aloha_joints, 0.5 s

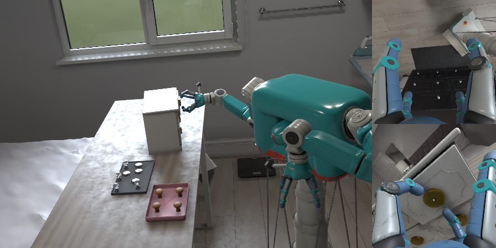R joints -29 26 85 82 112 -55 103, 76 -840 178, 85 -53 0, -5 -8 -100, 46, tips 0 -30 111, 92 0 112, 0 30 111, -95 0 110. L joints 67 68 -40 126 -79 108 -17, 375 253 249, 0 2 -100, 0 -100 -2, 126, tips 0 73 123, 73 0 123, 0 -73 123, -73 0 123. Torso joints 490. Base. Camera 1284 1073 1065, -49 -77 -41, -81 58 -11
[1.164, 1.179, -0.699, 2.203, -1.386, 1.877, -0.293, 1.00, 0.000, 0.073, 0.123, 0.073, 0.000, 0.123, 0.000, -0.073, 0.123, -0.073, 0.000, 0.123, -0.503, 0.449, 1.487, 1.435, 1.949, -0.951, 1.799, 0.37, 0.000, -0.030, 0.111, 0.092, 0.000, 0.112, 0.000, 0.030, 0.111, -0.095, 0.000, 0.110, 0.490, 0.000, 0.000, 0.000]

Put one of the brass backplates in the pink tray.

[1.165, 1.178, -0.700, 2.202, -1.386, 1.878, -0.292, 1.00, 0.000, 0.073, 0.123, 0.073, 0.000, 0.123, 0.000, -0.073, 0.123, -0.073, 0.000, 0.123, -0.483, 0.475, 1.470, 1.412, 1.934, -0.933, 1.798, 0.38, 0.000, -0.031, 0.112, 0.096, 0.000, 0.109, 0.000, 0.030, 0.111, -0.097, 0.000, 0.108, 0.490, 0.000, 0.000, 0.000]
